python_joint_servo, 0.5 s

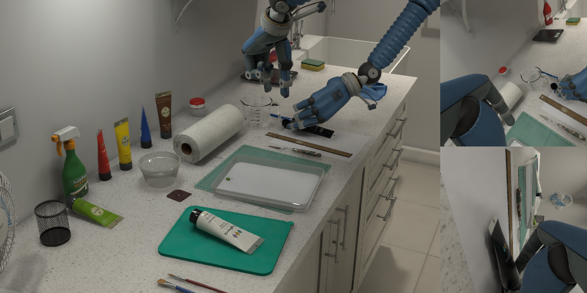R joints 103 36 36 98 -55 23 -89, 815 -177 31, 84 1 -55, -1 100 1, 16, tips 26 46 197, 28 103 199, 11 72 101, -19 68 90. L joints 141 -8 0 83 -143 38 132, 765 124 283, -17 0 -98, -85 51 15, 38, tips 26 -31 198, 27 -119 200, 11 -70 120, -19 -65 107. Torso joints 367. Camera 106 1664 938, 43 -78 -45, -88 -47 -2
right.servo_j([1.799, 0.620, 0.632, 1.708, -0.959, 0.405, -1.561])
right.gripper.move(0.016)
right.move_thumb(0.026, 0.046, 0.197)
right.move_index(0.028, 0.103, 0.199)
right.move_middle(0.011, 0.072, 0.101)
right.move_ring(-0.019, 0.068, 0.090)
left.servo_j([2.461, -0.137, -0.007, 1.452, -2.502, 0.662, 2.297])
left.gripper.move(0.038)
left.move_thumb(0.026, -0.031, 0.198)
left.move_index(0.027, -0.119, 0.200)
left.move_middle(0.011, -0.070, 0.120)
left.move_ring(-0.019, -0.065, 0.107)
torso.move(0.367)

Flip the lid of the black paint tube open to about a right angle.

right.servo_j([1.799, 0.620, 0.631, 1.709, -0.958, 0.407, -1.563])
right.gripper.move(0.001)
right.move_thumb(0.031, 0.077, 0.188)
right.move_index(0.034, 0.071, 0.188)
right.move_middle(0.011, 0.072, 0.102)
right.move_ring(-0.019, 0.068, 0.091)
left.servo_j([2.458, -0.139, -0.008, 1.448, -2.500, 0.662, 2.297])
left.gripper.move(0.037)
left.move_middle(0.010, -0.070, 0.120)
left.move_ring(-0.018, -0.065, 0.106)
